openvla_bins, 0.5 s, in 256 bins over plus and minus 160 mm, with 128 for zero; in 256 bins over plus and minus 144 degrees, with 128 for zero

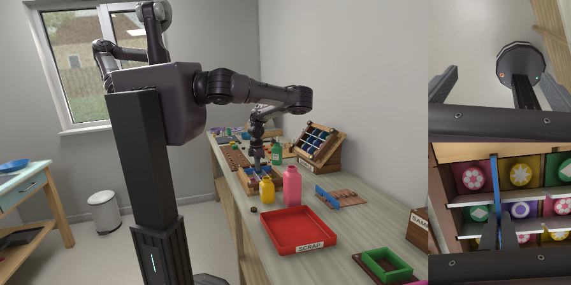R 231 138 1141, 10 95 29, 13 28 -95, 4. L -253 -213 1268, 10 95 29, 91 3 -41, 110. Base. Camera 552, -10 -95 -30

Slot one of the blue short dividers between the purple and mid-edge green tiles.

129 137 131 128 128 128 1 128 128 128 128 128 128 255 128 128 128
